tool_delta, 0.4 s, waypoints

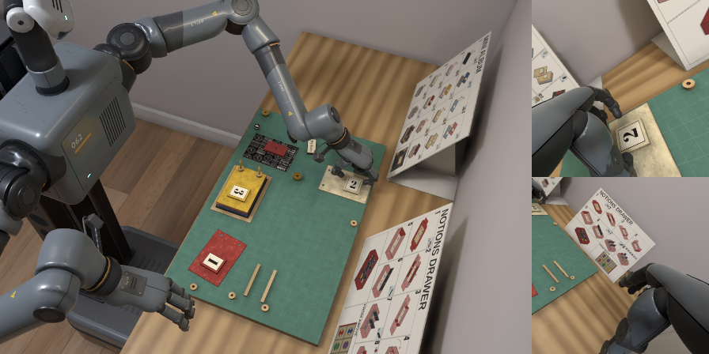R -197 901 367, 0 100 1, 99 0 -13, 96, tips 17 -13 122, 29 106 123, 6 107 125, -18 107 121. L 245 1159 838, 0 100 0, -98 0 21, 34, tips 17 -12 111, 27 -81 112, 6 -44 75, -13 -40 66. Base. Camera 1205, 0 81 59, 100 0 0

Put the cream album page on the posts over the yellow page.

R500500500t500500500 L503496521500499497501t500500500i500501499m500500500r500500500
